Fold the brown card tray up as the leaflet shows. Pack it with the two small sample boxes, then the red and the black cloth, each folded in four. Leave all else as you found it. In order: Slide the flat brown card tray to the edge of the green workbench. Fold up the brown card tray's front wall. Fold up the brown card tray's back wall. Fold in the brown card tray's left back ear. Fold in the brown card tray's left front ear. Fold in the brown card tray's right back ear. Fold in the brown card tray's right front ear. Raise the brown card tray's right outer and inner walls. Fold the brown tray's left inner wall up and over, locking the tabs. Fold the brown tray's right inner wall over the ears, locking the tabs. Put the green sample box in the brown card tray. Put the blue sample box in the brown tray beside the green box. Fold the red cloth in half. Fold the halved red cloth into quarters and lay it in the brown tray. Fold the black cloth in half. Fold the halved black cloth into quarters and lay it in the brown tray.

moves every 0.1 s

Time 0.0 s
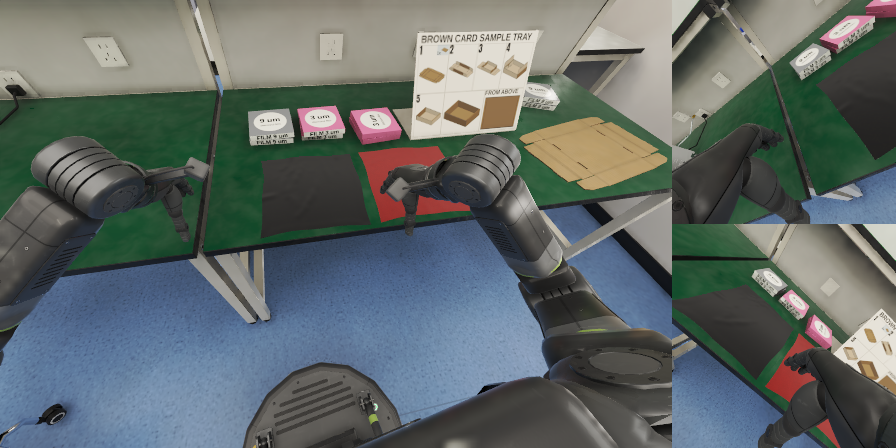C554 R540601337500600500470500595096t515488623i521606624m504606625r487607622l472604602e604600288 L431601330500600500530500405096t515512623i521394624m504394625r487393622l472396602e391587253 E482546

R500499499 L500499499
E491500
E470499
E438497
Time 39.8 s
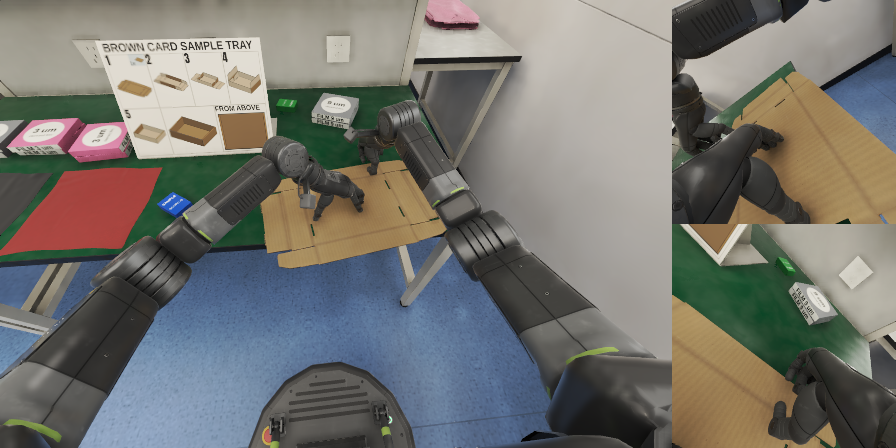C554 R527626395503600492471508595019t517523606i517571608m506544574r490540566l479539560e565589307 L505627353501600501404501471096t515513623i521394624m503394625r487393622l472396602e430591293 E494546

Lm503503501
hold
hold
Lm499500501
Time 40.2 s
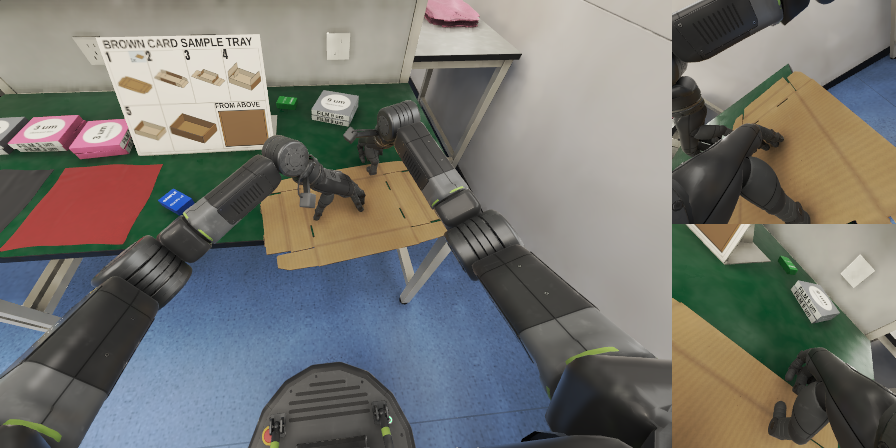C554 R527627394503600491471509595019t517523606i517571608m506544574r490540566l479539560e565589305 L506627352502600501404502471096t515513623i521394624m508397625r487393622l472396602e430590291 E494546

Lm499499501
Lm498499501
Lm498499500
Lm497499500
hold
Lm496498500
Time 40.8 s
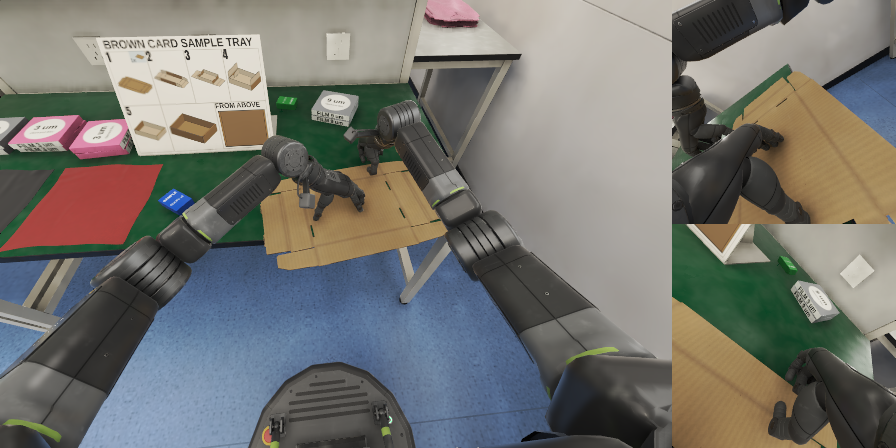C554 R527626394503600492471509595019t517523606i517571608m506544574r490540566l479539560e566589305 L505627352502600501404502471096t515513623i521394624m505395625r487393622l472396602e430590291 E494546

hold
R500498497 L499499499500500499500
R499496492502501500500 L498499499501500498500
R499493486503503501500 L496499499501501498500
R497489479505504501500 L494499497m501500500
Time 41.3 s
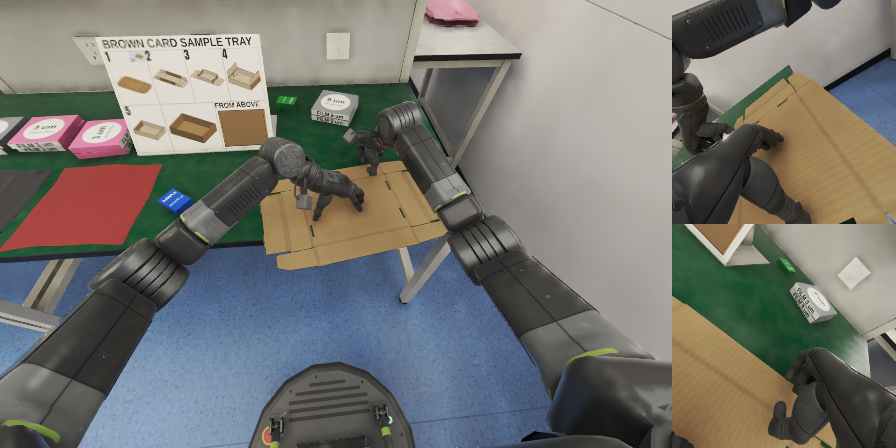C554 R526625391502600494472507596019t517523606i517571608m506544574r490540566l479539560e568591303 L505627352504600502404504472096t516513623i521394624m502393625r487393622l472396602e429591290 E494546

R497487474505504501500 L492500497500501500500
R496488472506505501500 L492500497500501500500t499500500
R497490472506505501500 L492500498500502500500
R497491473505505501500 L492500498
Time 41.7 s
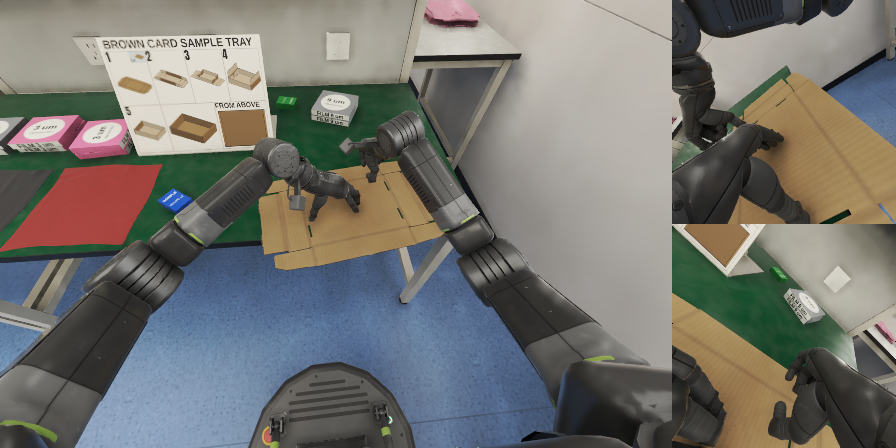C554 R525621382500600502479498598019t517523606i517571608m506544574r490540566l479539560e573599296 L502627351504600501404504474096t515512623i521394624m503393625r487393622l472396602e426591289 E494546

R497491473505504501500 L493500498500502500500
R497492473505504501500 L493500498
R497494472506505501500 L492500498500502499500
R497496473506505501500 L492500497
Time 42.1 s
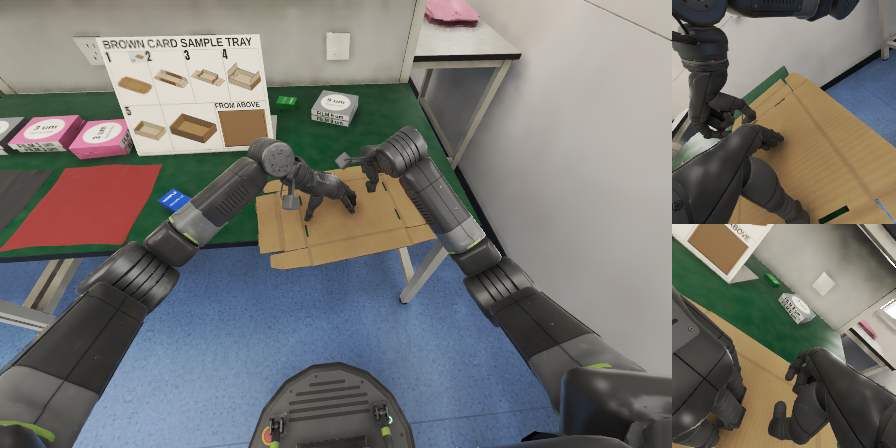C554 R524618371499600510485490598019t517523606i517571608m506544574r490540566l479539560e577605290 L499627351504600501403504476096t515512623i521394624m503393625r487393622l472396602e425591289 E494546

R496497473505504501500 L492500497500501500500t501501500
R497498472505503501500 L492500497500501500500
R497499472506502501500 L492500498500502500500
R498500472506500501500 L493500498500502499500
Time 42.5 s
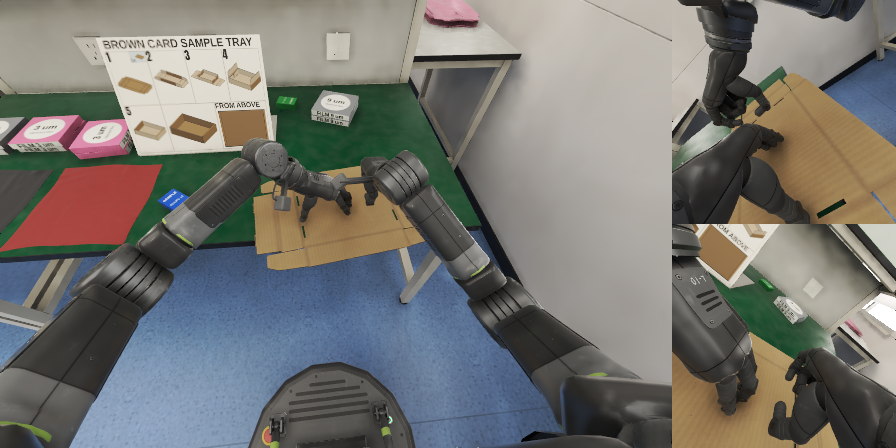C554 R523617361498598518490482598019t517523606i517571608m506544574r490540566l479539560e580611283 L497627350504600501403504478096t515512623i521394624m503393625r487393622l472396602e423592288 E494546

R498501472506500500500 L493499498
R498501472506500500500e511509482 L492500498500501500500
R497501472506500501500e510508481 L492500498500502500500
R498502473506500501500 L492500498
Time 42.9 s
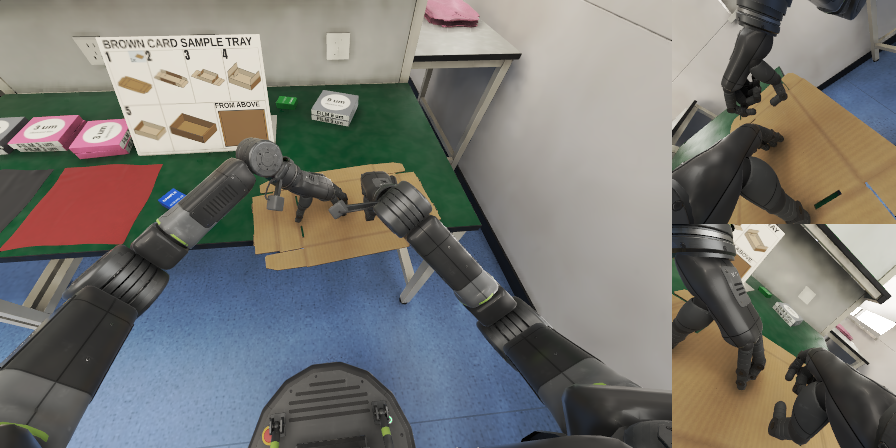C554 R522618351497596526490474596019t517523606i517571608m506544574r490540566l479539560e584615275 L494627350503600501402504480096t515512623i521394624m503393625r487393622l472396602e421591288 E494546

R498503472506500500500 L492499498500502499500
R498504472505500500500 L492500498
R498504472505500500500 L492500498t500501499
R498505472506500501500 L493500498500501500500
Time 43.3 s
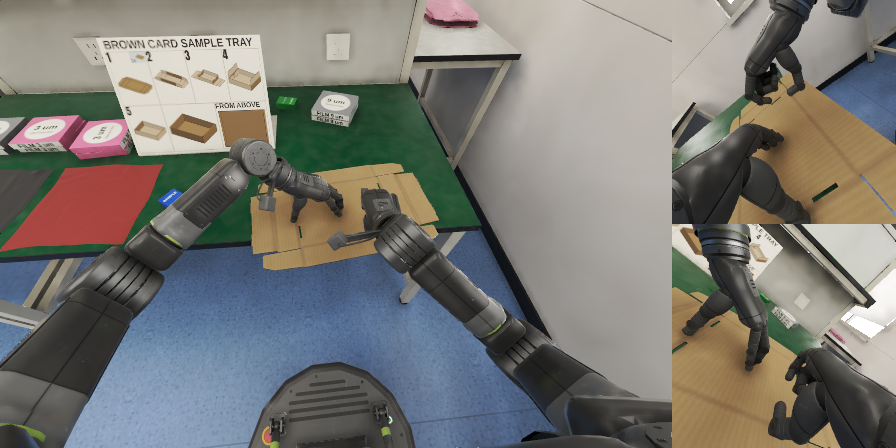C554 R522619341497594534490466594019t517523606i517571608m506544574r490540566l479539560e587618266 L491627349504600501402504481096t516512623i521394624m503393625r487393622l472396602e419592287 E494546

R498506472506500501500 L493500498500502500500
R498507472506500501500 L493500498
R498508472506500500500e510504474 L492499498500502499500t499501500
R498509472506500500500 L492499497t499500500
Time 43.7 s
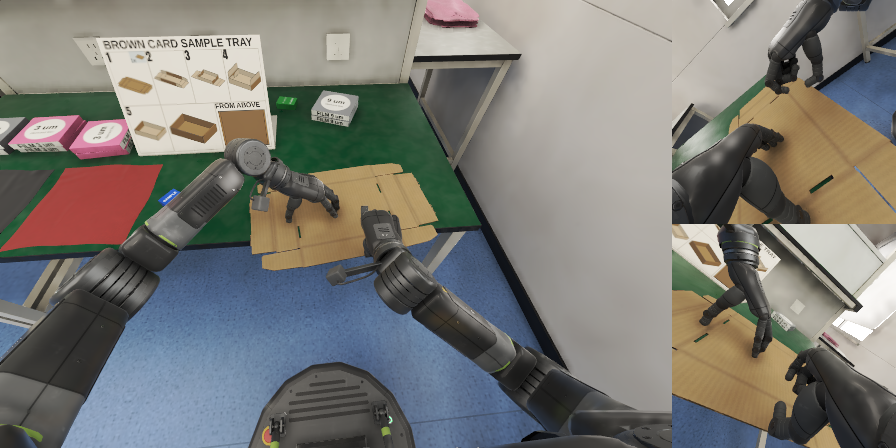C554 R521622330496591542491458590019t517523606i517571608m506544574r490540566l479539560e590621255 L488627349504600501401504484096t515512622i521394624m503393625r487393622l472396602e418591286 E494546

R499509474506500500500 L493500497500502500500t500499500
R499508478505500500500 L495500498t500498500
R499505485 L497500499t500499500
L498500499t501499500
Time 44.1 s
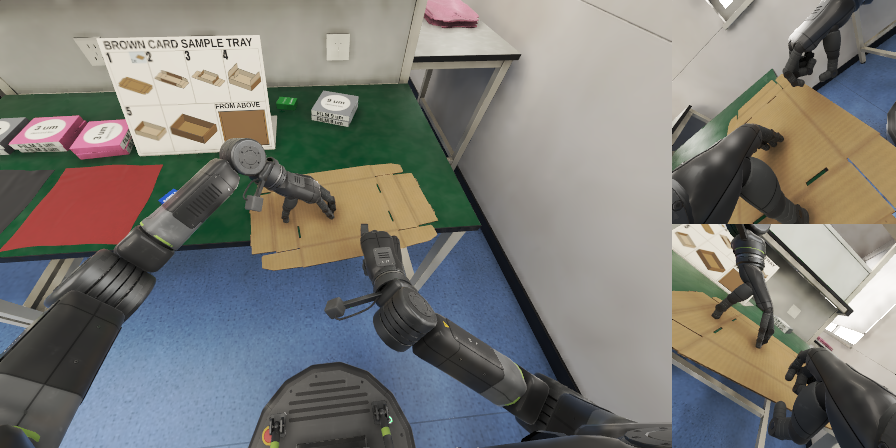C554 R521625322496588547491452587019t517523606i517571608m506544574r490540566l479539560e593622246 L486627348503600500401503486096t515509623i521394624m503393625r487393622l472396602e416591286 E494546

Lt501498500
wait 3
R500499499
hold
Lt501500501
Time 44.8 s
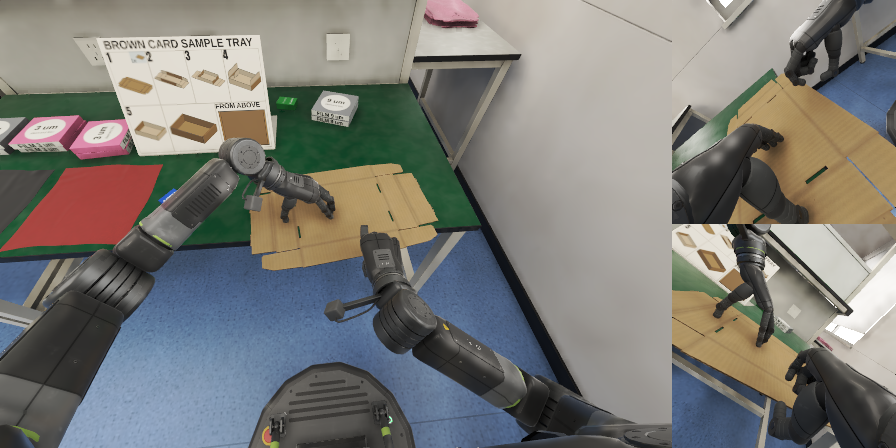C554 R521625322496588547491453588019t517523606i517571608m506544574r490540566l479539560e593622246 L486627348503600500401503485096t515508623i521394624m503393625r487393622l472396602e416591286 E494546

hold
hold
hold
hold
hold
Lt502500500
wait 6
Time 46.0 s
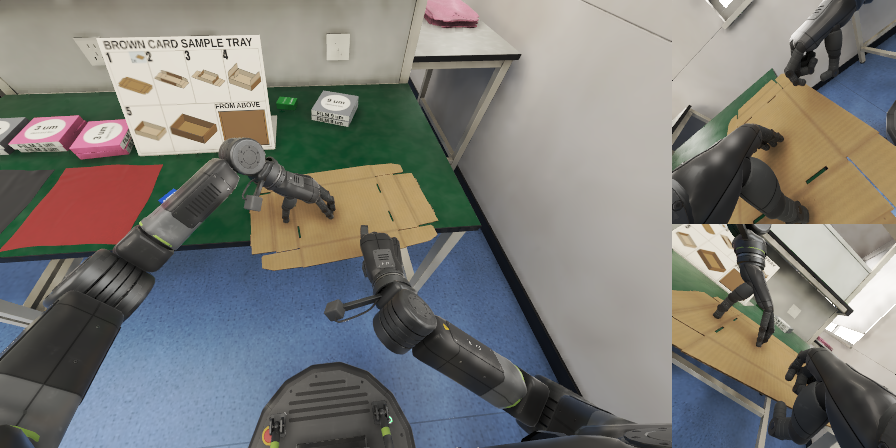C554 R521625322496588547491453588019t517523606i517571608m506544574r490540566l479539560e593622246 L486627348503600500401503486096t516508623i521394624m503393625r487393622l472396602e416591286 E494546

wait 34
L500501499
L501502499500500500500
L501503499500500501500
L501502499500500501500
L500502499
L500503499
Lm501501501
hold
hold
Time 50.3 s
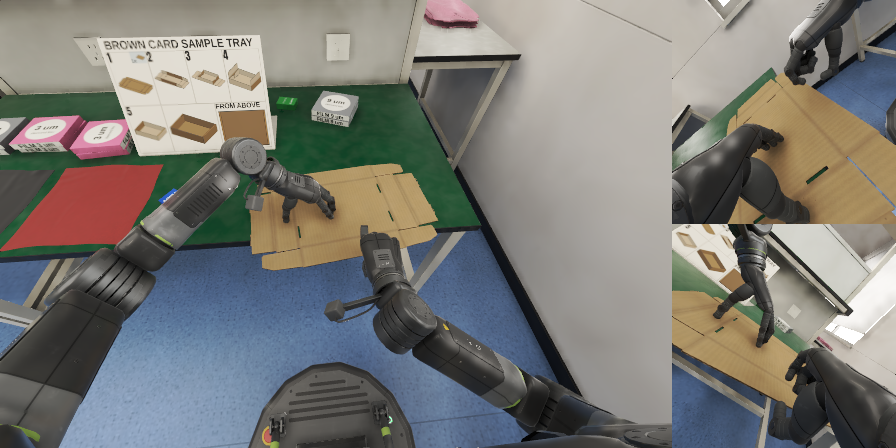C554 R521625322496588547491453588019t517523606i517571608m506544574r490540566l479539560e593622246 L486627349502600501401502486096t516508623i521394624m504393625r487393622l472396602e417591286 E494546

hold
Lm500501500
hold
R502500501501499501500
R509501504501497501500 Lt500500499
R515502507500496500500
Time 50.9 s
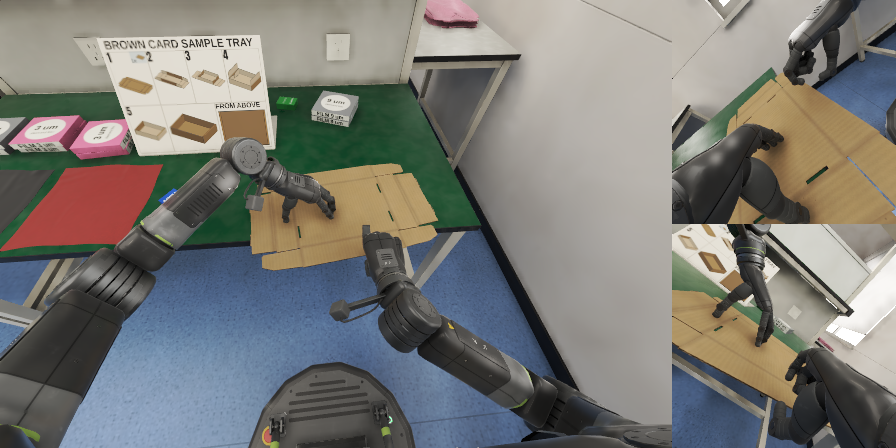C554 R523626323494588548489452587019t517523606i517571608m506544574r490540566l479539560e595621246 L486627349502600501401502486096t516509623i521394624m504393625r487393622l472396602e417591286 E494546

R516503509500495500500 Lt500499500m500502501
R513505509500495500500 Lt501499500
R510507508501495500500 Lt500499501
R507508507501495500500 Lt500499500
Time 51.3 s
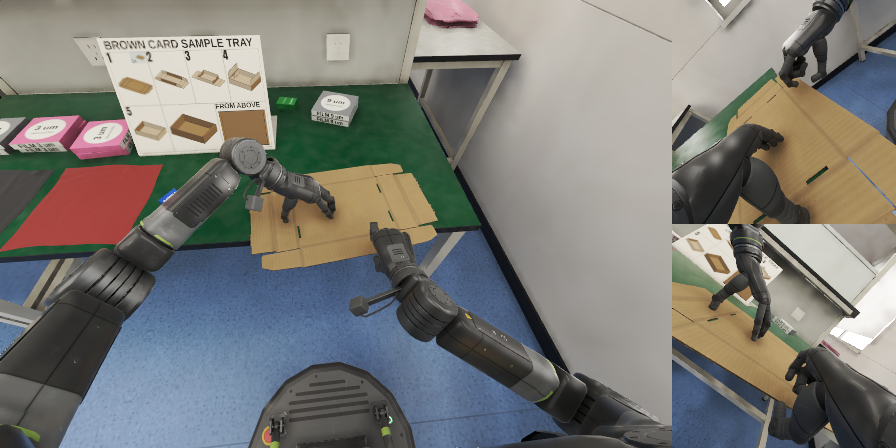C554 R527628326491588547483452586019t517523606i517571608m506544574r490540566l479539560e604616246 L486627349502600501401503486096t516509623i521394624m504393625r487393622l472396602e417591286 E494546

R504510507500496500500
R501511507
R498509508500499500500e500499505
R497505510
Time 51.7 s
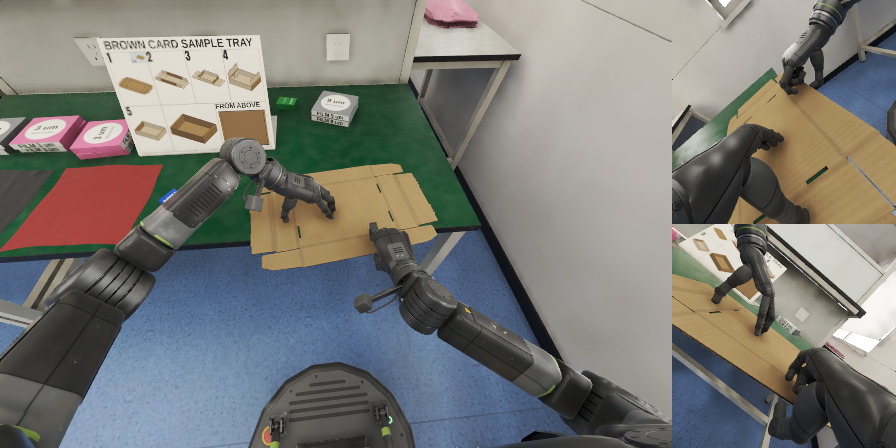C554 R528633330489588547481452585019t517523606i517571608m506544574r490540566l479539560e606614247 L486627349503600501401503486096t516509622i521394624m504393625r487393622l472396602e417591286 E494546

R497501513
R496499513
R497496511 Lt499499500m501502500
R498494506499500500500
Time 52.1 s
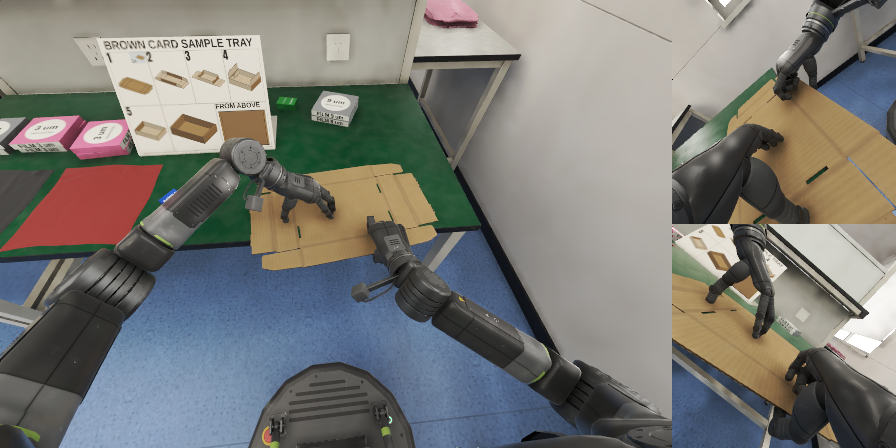C554 R527632334489588547481452586019t517523607i517571608m506544574r490540566l479539560e604614251 L486627349502600501401503486096t516509622i521394624m504393625r487393622l472396602e417591286 E494546

R499491503
R499489501498500500500
R499488500498500500500 Lm500503501
R499487501497500499500
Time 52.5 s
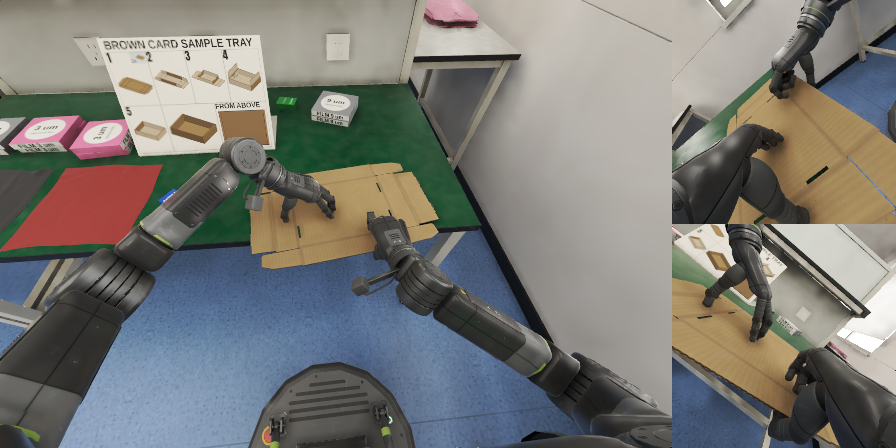C554 R526629335490589545481454587020t517522608i517571608m506544574r490540566l479539560e604614253 L486627349503600501401503485096t516509622i521394624m504393625r487393622l472396602e417591286 E494546

R499487502
R498487504497500499500t500502498
R498487505497500500500 L500505498
R497487506497500500500t500503497
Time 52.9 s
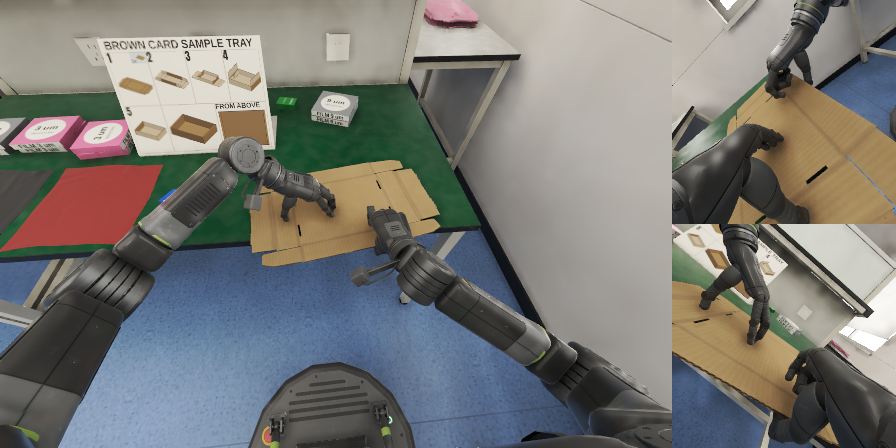C554 R526626336491591541480458588022t516521608i517571608m506544574r490540566l479539560e603613257 L486626349504600502401504485096t516509622i521394624m503393624r487393622l472396602e416591286 E494546

R497487507498500500500 L499506497m502503502
R496488508497500499500t501504496 L499506497t498499500
R496489509t502505496 L499506497
R495490511497500499500 Lm504504502
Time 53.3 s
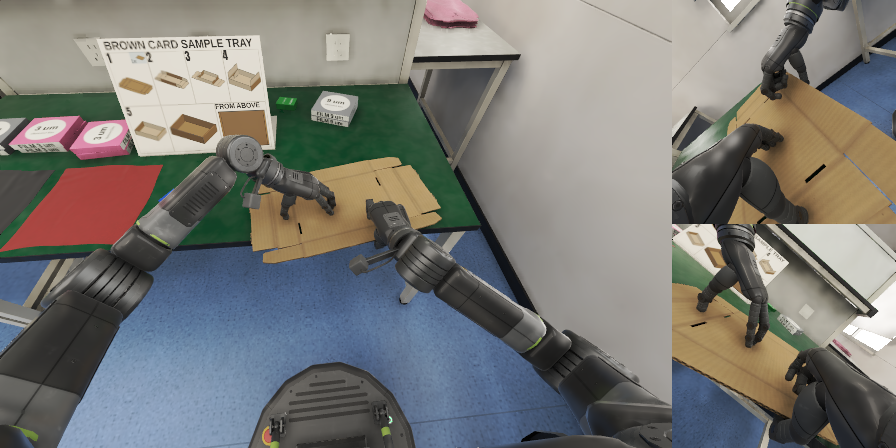C554 R526623339491592538479461590021t515521607i517571608m506544574r490540566l479539560e602612262 L486624350505600502401505484096t515508622i521394624m502392624r487393622l472396602e416591286 E494546

R496491511497500500500 L500507496
R496491512497500500500t502506497e495495518 L500507495m505505503
R496492512497500500500t503506497 L500507495t501500500
R496493511t503507497 L500507495m506506503
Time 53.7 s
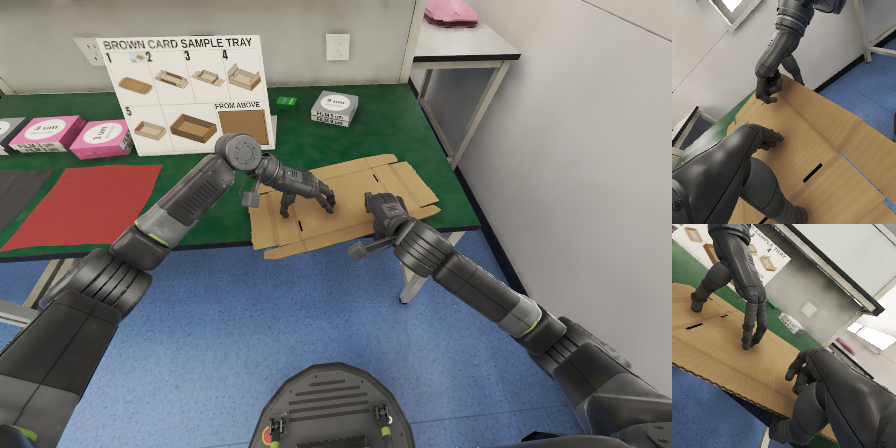C554 R525622343492593535479464591021t516521607i517571608m506544574r490540566l479539560e600611267 L486624350505600503401506484096t514508622i521394624m501392625r487393622l472396602e415591286 E494546

R496494507 L500507495
Rt503507496 L501506494t501500500m507506502
Rt503508496 Lt501503501
L501506494t500504501m508505502
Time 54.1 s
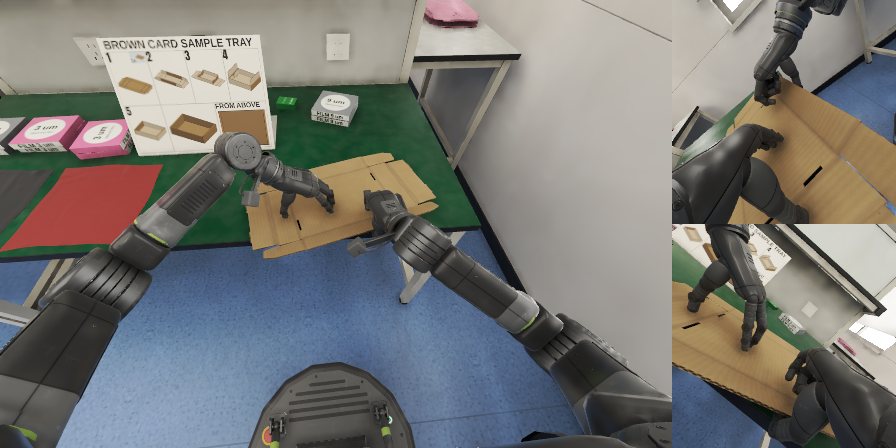C554 R525622344492593534479465591020t517522606i517571608m506544574r490540566l479539560e600611268 L486623349505600502402506484096t515511623i521394624m502394626r487393622l472396602e415590286 E494546

hold
Rt503507497 L500506495m507504501
L500506495
L500505495
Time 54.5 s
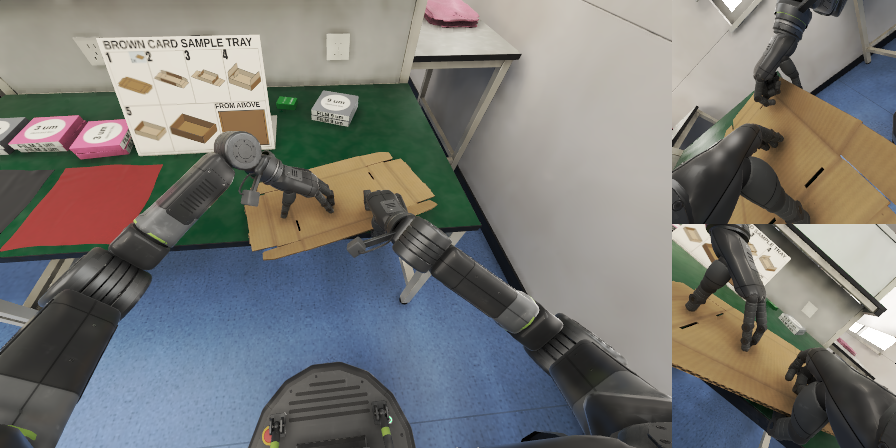C554 R525622344491593535479464591019t518523606i517571608m506544574r490540566l479539560e600611268 L486623349505600502401505484096t515512623i521394624m505396626r487393622l472396602e415590286 E494546

Rt501507498 Lm505502501
R498496501
Lm504501501
R498499500500500500500
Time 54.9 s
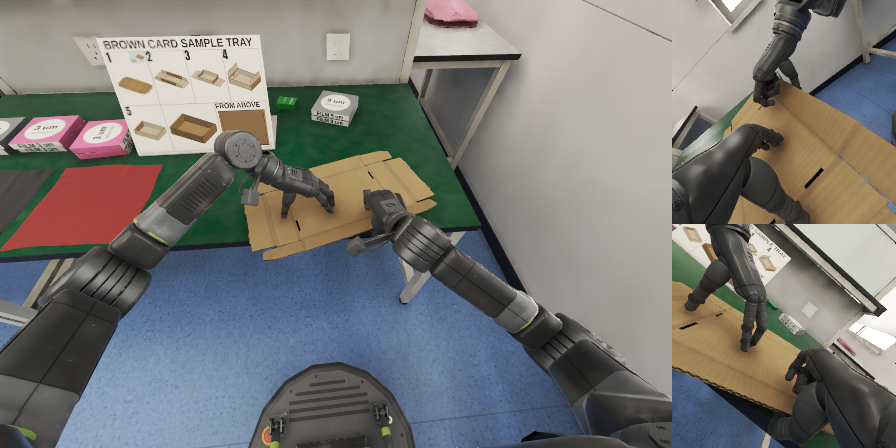C554 R525622344491593535479464591019t517523606i517571608m506544574r490540566l479539560e600611268 L486622349505600502401505484096t515512623i521394624m506396626r487393622l472396602e415590286 E494546

R498502498501499500500t501507498 Lm503500501
R499505496503497500500 Lm502500501
R499506495503497500500t501506498
R498507495503497501500 Lm501500500
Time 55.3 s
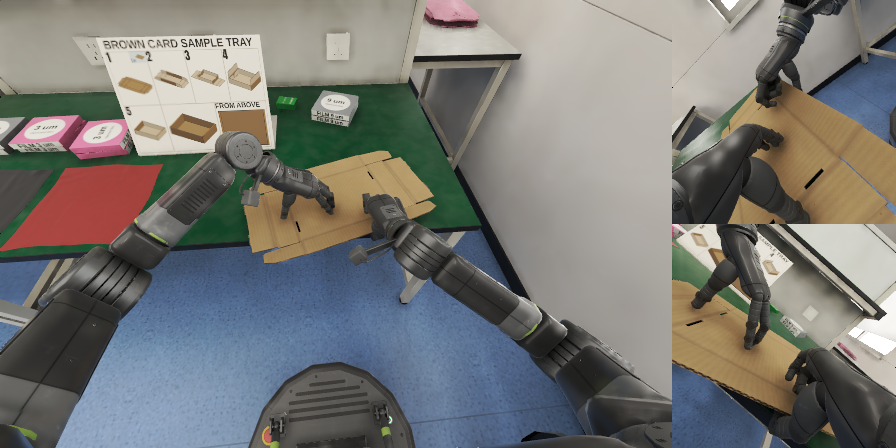C554 R524624343490592538476461589017t517525606i517571608m506544574r490540566l479539560e601611265 L486623349504600501401504485096t515512623i521394624m507395626r487393622l472396602e416590286 E494546

R498508495504498501500 Lm501499500
R498509495505499501500
R498510495505500501500t501503499 Lm500498500
R497508494504500501500t501501500 L501502499
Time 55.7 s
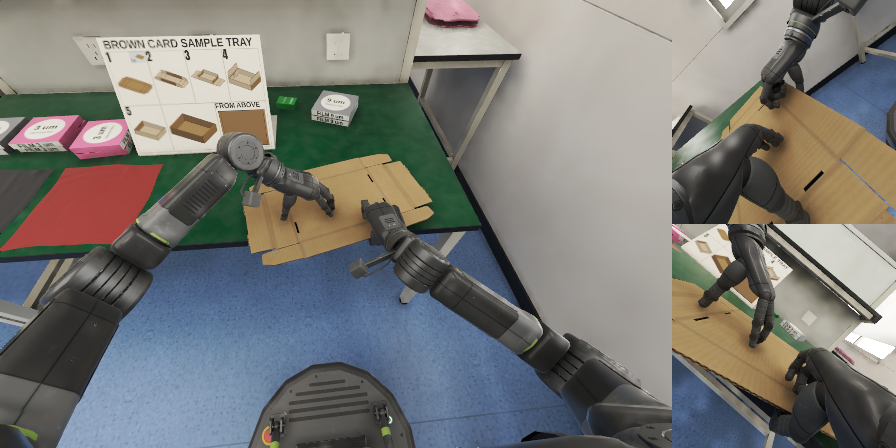C554 R524628341488589543475455586015t518527605i517571608m506544574r490540566l479539560e602613260 L486624348503600500401503485096t515512623i521394624m507395626r487393622l472396602e416590286 E494546

R497505494504499501500 Lm499498500
R497502494503499501500t500499501
R496500495502499501500t499498501 L500500499m497499500
R494499495t499497501 L500501499
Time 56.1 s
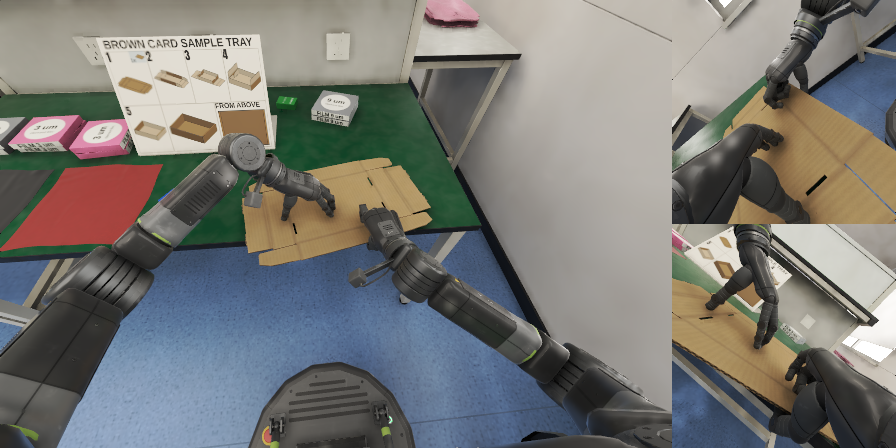C554 R522629339486587546475452584016t518526606i517571608m506544574r490540566l479539560e602614257 L486625348502600500401502486096t515512623i521394624m505393626r487393622l472396602e416590286 E494546

R493499495501499500500 L500502499m498500499
R492499495501499500500t499497500
R492499495502498500500 L500501499
R491499495 L500501499
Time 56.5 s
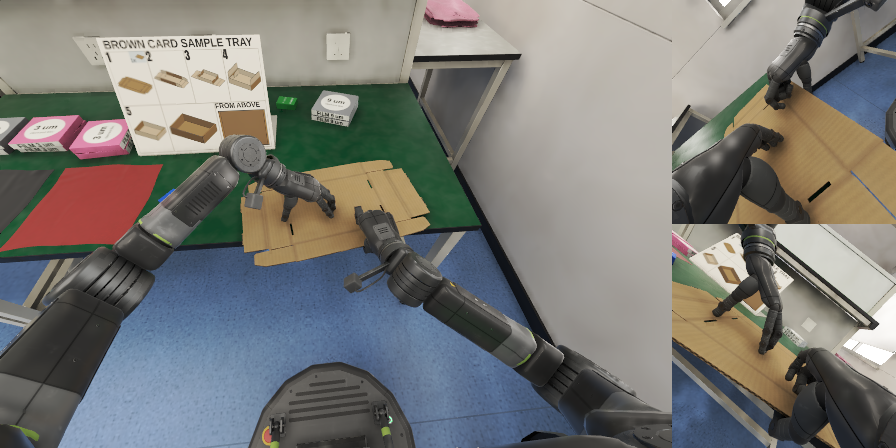C554 R519629338485587548473450582020t516522606i517571608m506544574r490540566l479539560e601615256 L486626348502600500401502486096t515512623i521394624m504393625r487393622l472396602e417591286 E494546

R490500495501498501500 L500502499
R488499495501499501500
R487499495502499501500 L500502499
R490498496501499500500 Lm500500501
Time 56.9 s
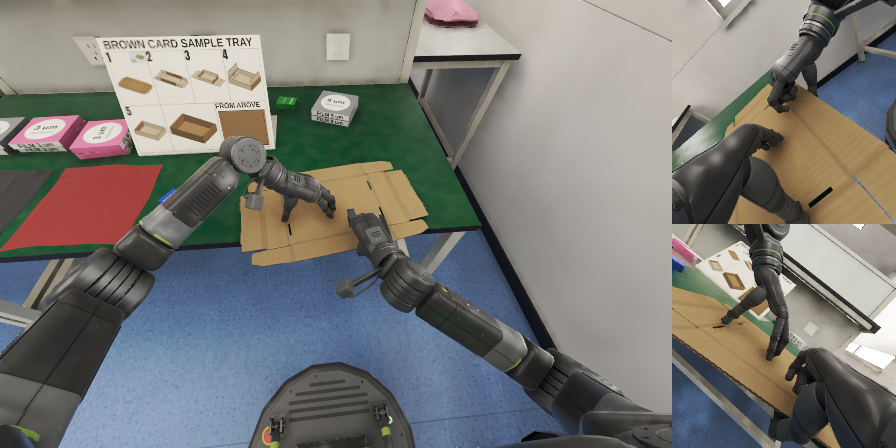C554 R515629336483586549473448581020t516522607i517571608m506544574r490540566l479539560e598617255 L486626348502600500401502486096t515513623i521394624m504394625r487393622l472396602e417591286 E494546

L500502499
Rt501501500 L500502499
hold
Rt501502499 L499503499
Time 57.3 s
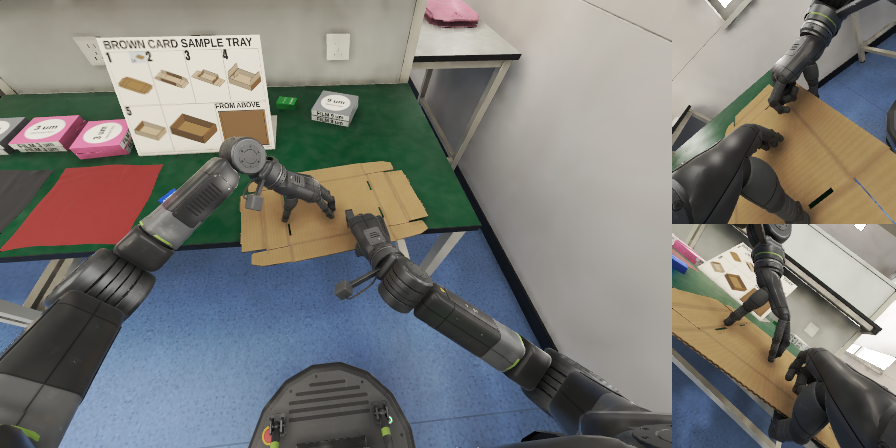C554 R514629336483586549472448581021t516522607i517571608m506544574r490540566l479539560e597618255 L486626348503600501401503486096t515513623i521394624m504395626r487393622l472396602e417591286 E494546

hold
R499498499 L500503499m500498500
Rt501503499 L500506499t501499500
L500508499
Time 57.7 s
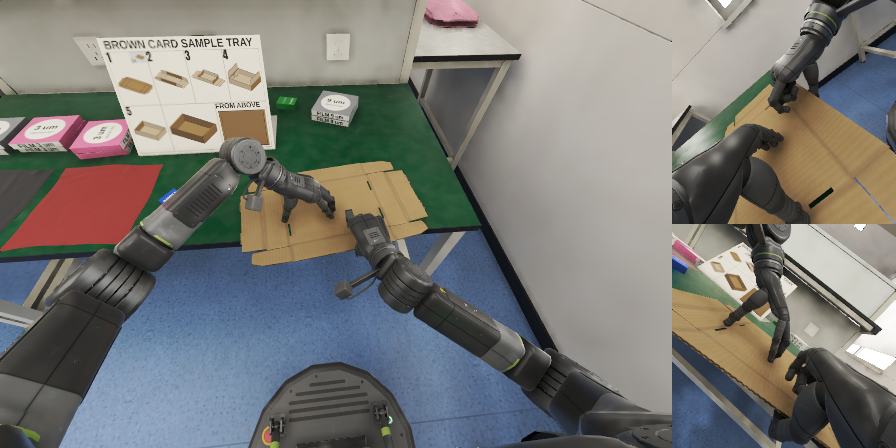C554 R514629336483586549472448581021t516521607i517571608m506544574r490540566l479539560e597618255 L486627349503600501401503486096t515513623i521394624m505394625r487393622l472396602e417591286 E494546

Rt501503498 L500508499m499498500
Rt502504498 L500509499t500498501
hold
Rt502504497 L500510498t500497501
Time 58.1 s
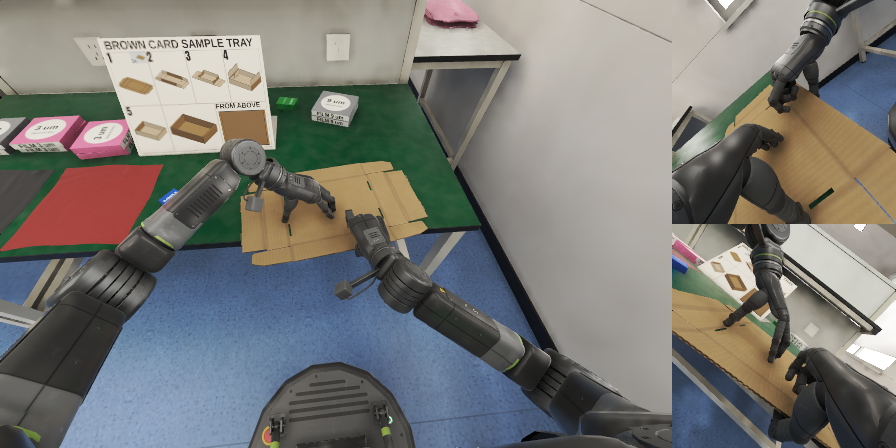C554 R514629337483586549472448581021t516521607i517571608m506544574r490540566l479539560e597618256 L486627349504600501401504486096t515514622i521394624m505395625r487393622l472396602e417592286 E494546

Rt502505497 L499511498t500496501m498497500
hold
Lm498496501
L499511499t500495502
Lm498496501
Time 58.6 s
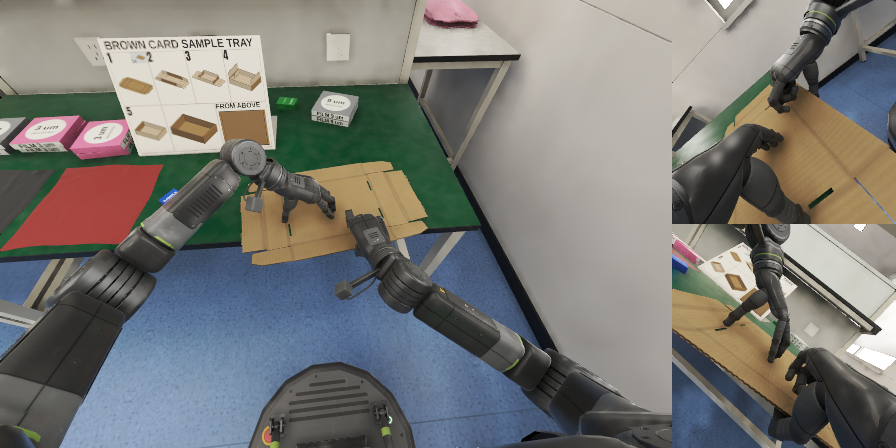C554 R514629337483586549472448581020t517523606i517571608m506544574r490540566l479539560e597618256 L486627349504600502401504486096t515514622i521394624m505395625r487393622l472396602e417592286 E494546

Lt500495501
Lt500495501
R500495497500501500500 Lt500494501
R501493494t501504498e501499500 Lm497495501
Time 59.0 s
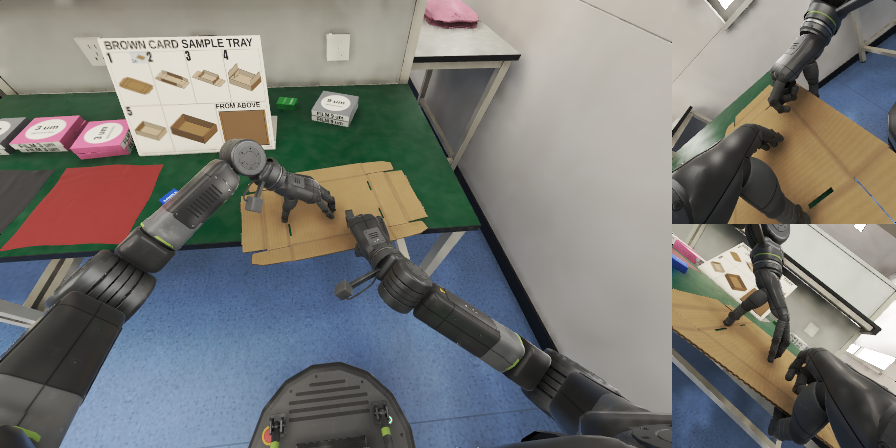C554 R514629336484585549472448581019t517523606i517571608m506544574r490540566l479539560e597618255 L486627349504600501401504486096t515514622i521394624m505394625r487393622l472396602e417592286 E494546

R501491495500502501500e500500501 L500512499t501493502
R501490499500502500500e498500503 Lt501493502
R500489501500502500500e495501505
R500488502500502500500e495501506 Lt500495501m498497500
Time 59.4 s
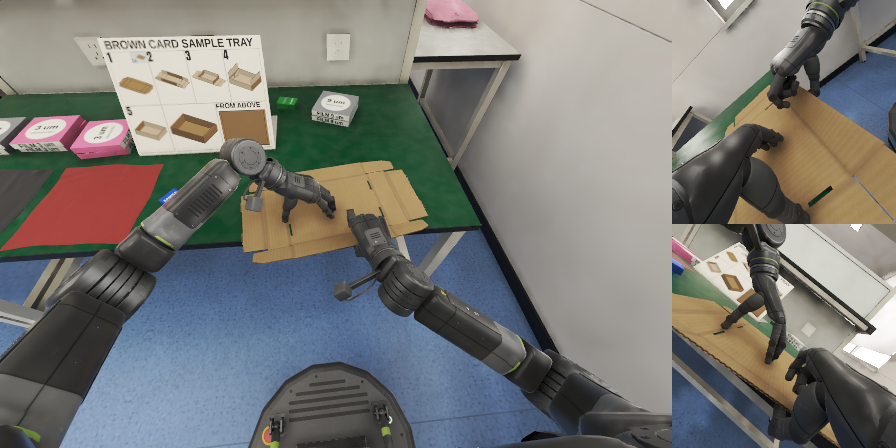C554 R515627335484585550474447581020t517522607i517571608m506544574r490540566l479539560e597618255 L486627349503600502401504486096t515512623i521394624m503393626r487393622l472396602e417592286 E494546

R499489503499503500500t500505497e494501507 L500512498
R499489504 Lm499498500
R499490504499502500500t501505496
R499491504500502500500t501505496 Lm500499500
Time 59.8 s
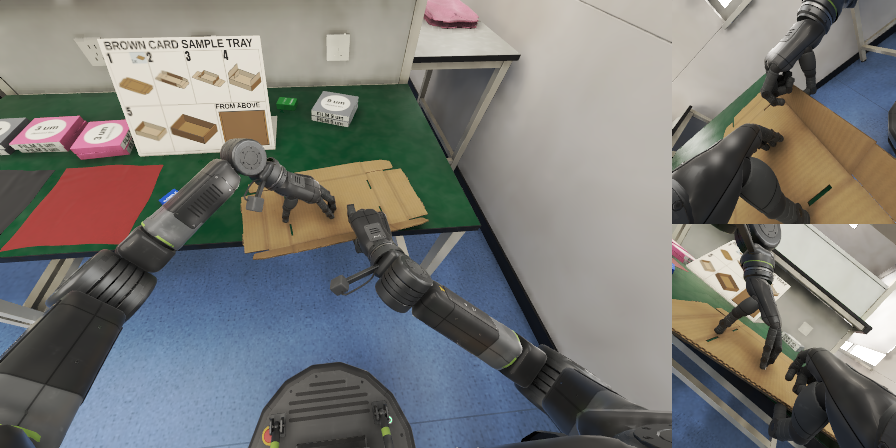C554 R515624337486585550477448582020t517522607i517571608m506544574r490540566l479539560e595618257 L486627349503600502401503486096t515511623i521394624m502392625r487393622l472396602e417592286 E494546

R498491505500503500500
R498491506 Lm501500500
R499493505499502500500
Lm502501501
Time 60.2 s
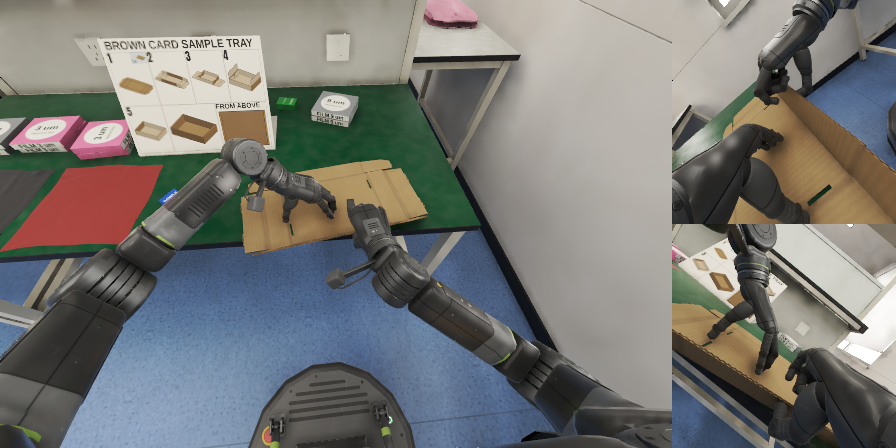C554 R514621338487585551479447582019t517523606i517571608m506544574r490540566l479539560e593619259 L486627349502600501401503485096t515511623i521394624m502392625r487393622l472396602e417591287 E494546

hold
Lm503502501
hold
Rt500504498
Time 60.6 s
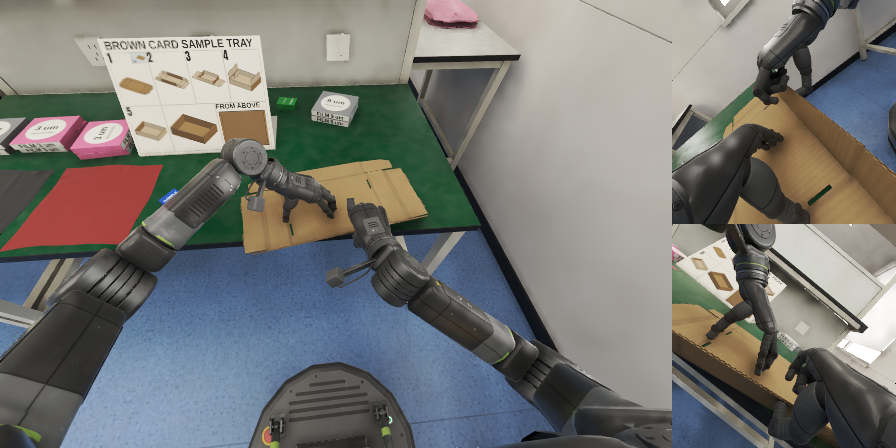C554 R514621338487585551480448583019t517523606i517571608m506544574r490540566l479539560e592619259 L486627349502600502401502485096t515511623i521394624m503392624r487393622l472396602e417591287 E494546

L499511497m503503501
Lm503503502
L499512497
Lm504504502
hold
Rt500504499 Lm504505502
hold
Lt499496500
Lm503506501
hold
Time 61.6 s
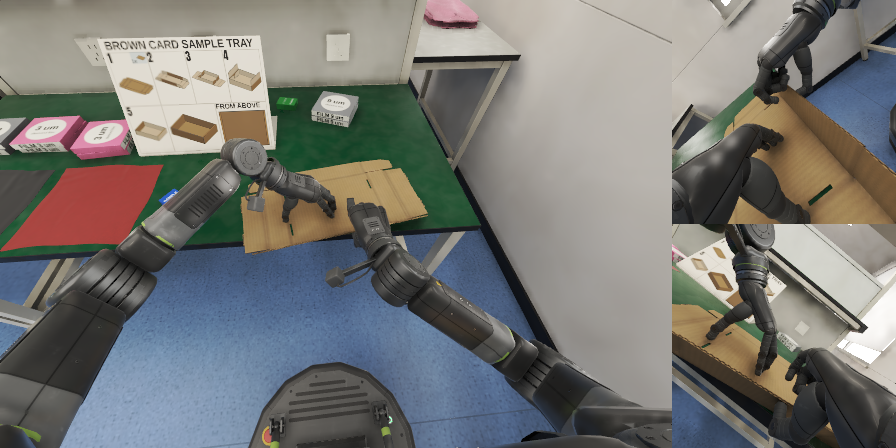C554 R514621338487585551480447583019t517523606i517571608m506544574r490540566l479539560e592619260 L486627350503600502401503485096t516512622i521394624m504392625r487393622l472396602e417592287 E494546

Lt498496501
Rt500504498 Lm504507502
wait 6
Lt498494501m502507502
Lt498495501
Lt498495501
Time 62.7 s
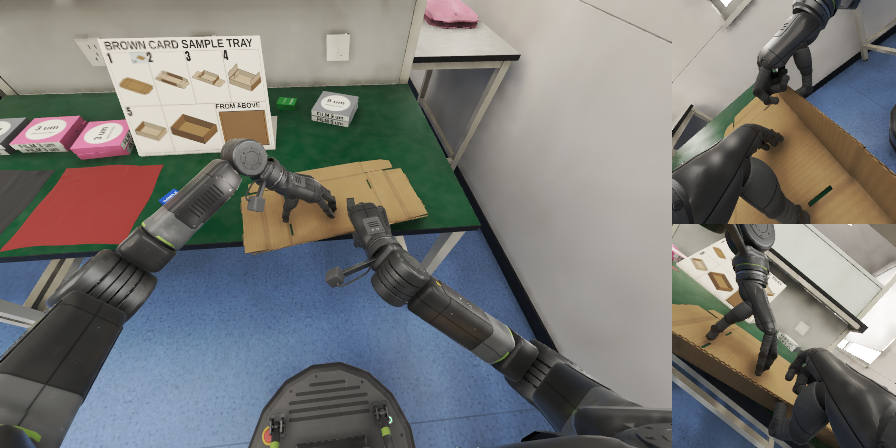C554 R514621338487585551480447583019t517523606i517571608m506544574r490540566l479539560e592619260 L486627349503600502401503485096t515512622i521394624m504393625r487393622l472396602e417592286 E494546

hold
hold
hold
Lm502507501
hold
hold
Lm502507502
hold
hold
Lm501508502
hold
Rt501504498
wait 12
Rt500503499
Lm502509502
hold
Rt500504498
hold
hold
hold
hold
hold
hold
hold
hold
hold
hold
Lt499495500m501510502
